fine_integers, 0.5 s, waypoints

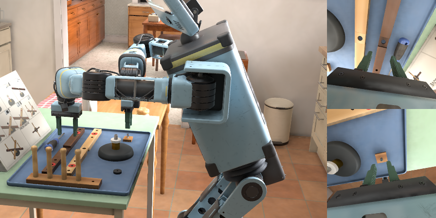R 351 -146 79, 0 0 -100, 0 -100 0, 30. L 574 -15 75, 0 0 -100, 100 -2 0, 52. Base. Camera 46 1662 759, 8 -95 -32, -99 -10 4
35075,-14575,7872,-31407,8,-8,3002,57383,-1467,7500,22367,22029,-49,5218,0,0,0

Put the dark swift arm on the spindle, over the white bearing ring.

35342,-14622,4018,-31346,13,70,3002,57390,-1461,7505,22363,22027,-42,5218,-8,-10,-1
